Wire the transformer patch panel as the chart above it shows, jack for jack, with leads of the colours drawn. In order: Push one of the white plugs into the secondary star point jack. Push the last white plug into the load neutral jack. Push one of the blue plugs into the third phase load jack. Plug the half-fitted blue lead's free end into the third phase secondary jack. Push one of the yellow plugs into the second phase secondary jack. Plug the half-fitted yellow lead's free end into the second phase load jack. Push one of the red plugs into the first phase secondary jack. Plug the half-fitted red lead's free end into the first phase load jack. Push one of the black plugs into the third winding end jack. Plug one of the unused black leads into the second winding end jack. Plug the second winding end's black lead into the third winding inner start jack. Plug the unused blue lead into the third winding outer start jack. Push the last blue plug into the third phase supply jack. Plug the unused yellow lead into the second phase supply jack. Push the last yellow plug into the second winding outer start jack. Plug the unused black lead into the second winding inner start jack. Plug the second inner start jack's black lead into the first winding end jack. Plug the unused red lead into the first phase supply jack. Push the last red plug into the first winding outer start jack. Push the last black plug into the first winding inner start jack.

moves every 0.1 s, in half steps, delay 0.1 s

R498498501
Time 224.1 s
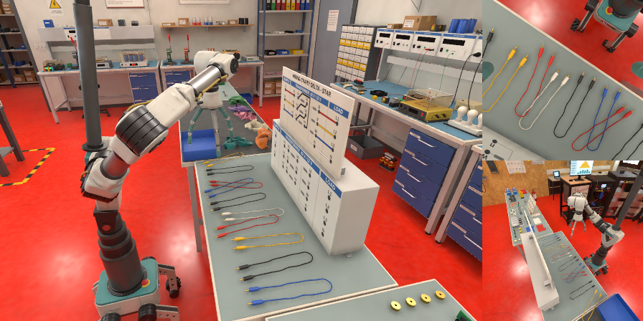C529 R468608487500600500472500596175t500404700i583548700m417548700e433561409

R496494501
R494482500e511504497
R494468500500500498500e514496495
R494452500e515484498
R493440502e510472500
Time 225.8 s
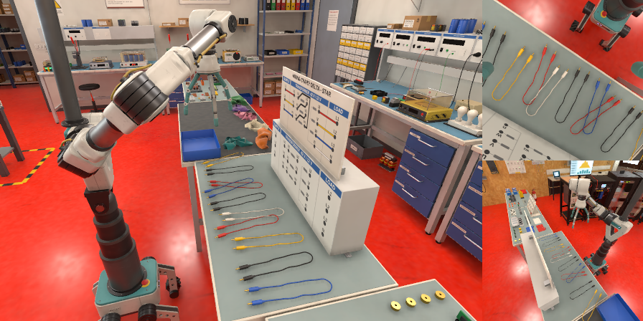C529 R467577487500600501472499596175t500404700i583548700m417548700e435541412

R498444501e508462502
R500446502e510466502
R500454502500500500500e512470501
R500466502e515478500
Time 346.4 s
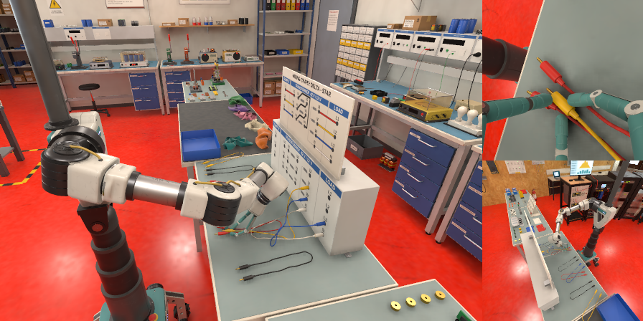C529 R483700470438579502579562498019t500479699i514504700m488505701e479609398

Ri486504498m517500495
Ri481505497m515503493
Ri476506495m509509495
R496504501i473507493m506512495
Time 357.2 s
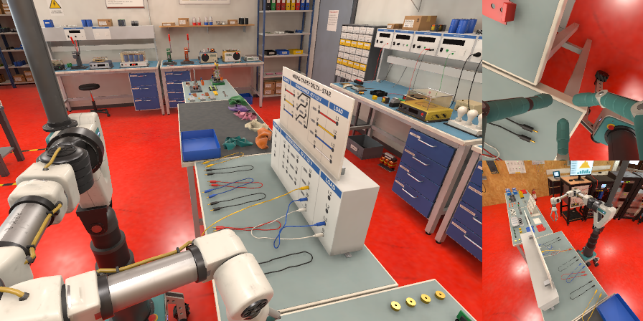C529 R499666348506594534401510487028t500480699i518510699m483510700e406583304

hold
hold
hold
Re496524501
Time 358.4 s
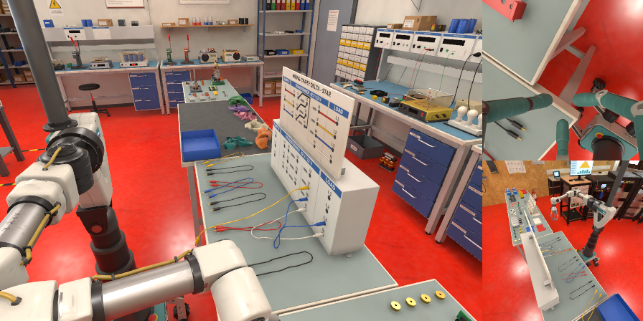C529 R499667346507593535404516477028t500480699i518510699m482510699e404583304

hold
hold
hold
hold
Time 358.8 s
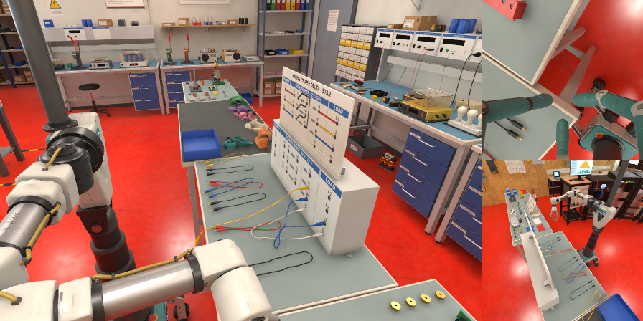C529 R499667346507593535404516477028t500480699i518510699m482510699e404583304

hold
hold
hold
hold
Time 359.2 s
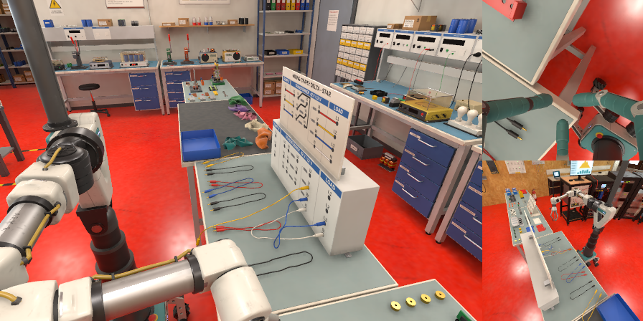C529 R499667346507593535404516477028t500480699i518510699m482510699e404583304

hold
hold
hold
hold
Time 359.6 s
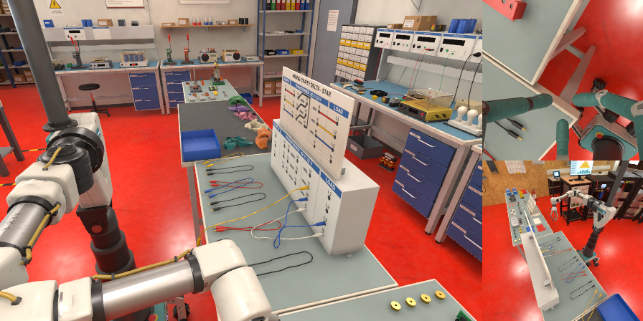C529 R499667346507593535404516477028t500480699i518510699m482510699e404583304

hold
hold
hold
hold
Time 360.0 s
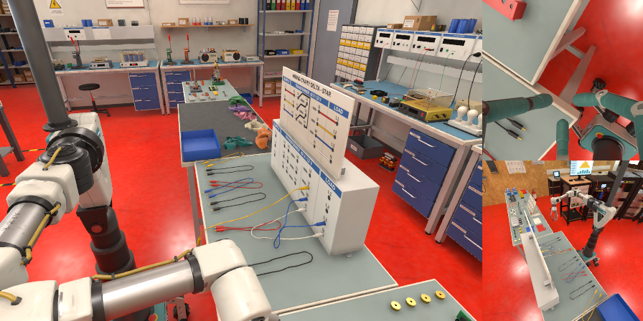C529 R499667346507593535404516477028t500480699i518510699m482510699e404583304

hold
hold
hold
hold
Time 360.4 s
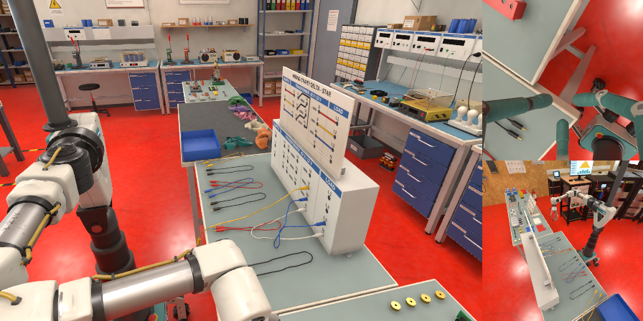C529 R499667346507593535404516477028t500480699i518510699m482510699e404583304

hold
hold
hold
B493500500
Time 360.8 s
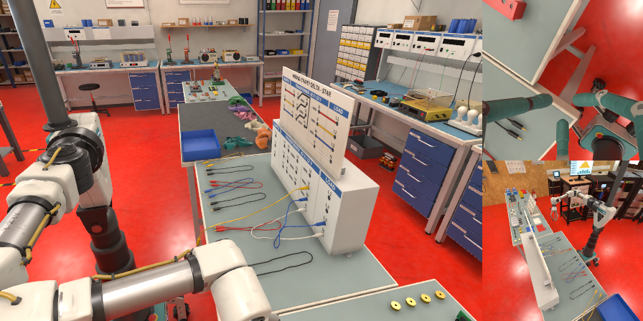C529 R499667346507593535404516477028t500480699i518510699m482510699e404583304

B479501500
B464502500
B452503500
B447504499
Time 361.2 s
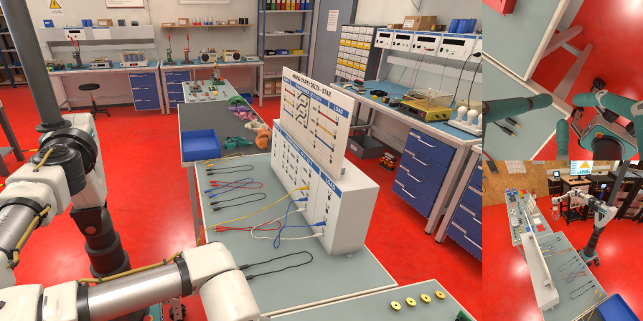C529 R492667344506593535404515477028t500480699i518510699m482510699e396583302

B449504499
B457503499
B471501500
B487500500
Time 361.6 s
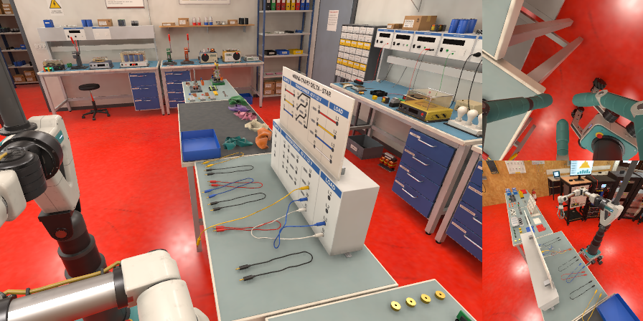C529 R470667339507593535404516477028t500480699i518510699m482510699e376583298

hold
hold
hold
hold
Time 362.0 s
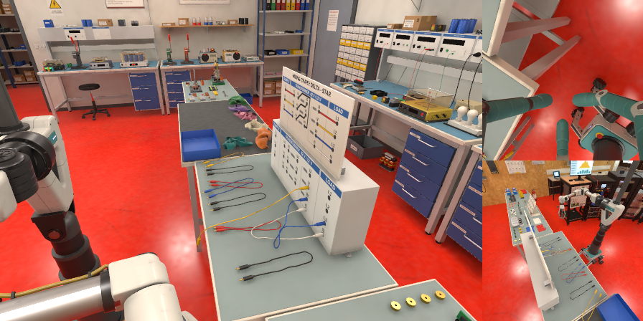C529 R468667338507593535404516477028t500480699i518510699m482510699e373583297

hold
hold
hold
hold
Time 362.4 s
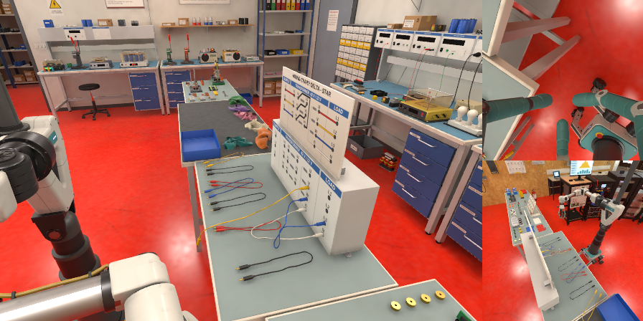C529 R467667338507593535404516477028t500480699i518510699m482510699e373583297

hold
R499498504
R500498508500504502500
R501500513499506504500
R502502517499508506500
R503504521499512506500
